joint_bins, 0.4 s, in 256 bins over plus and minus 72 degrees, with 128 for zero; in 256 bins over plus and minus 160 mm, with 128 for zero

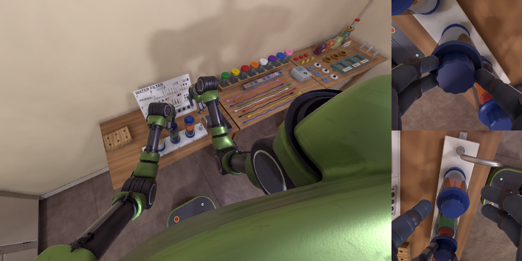R joints 11 15 104 18 -82 155, 593 -287 316, 1 0 -100, -95 -30 -1, 54, tips 0 -36 146, 12 35 146, -12 35 147. L joints -33 26 76 7 -62 168, 592 -119 252, 1 0 -100, 73 -68 1, 39, tips 0 29 145, 12 -28 147, -12 -28 146. Torso joints 840. Base. Camera 94 -32 1009, 45 -23 -87, -45 -89 0

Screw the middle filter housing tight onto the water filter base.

128 128 128 128 128 128 110 128 128 128 128 128 128 128 128 128 135 137 113 173 101 46 42 128 117 125 128 137 126 128 136 126 128 128 128 128
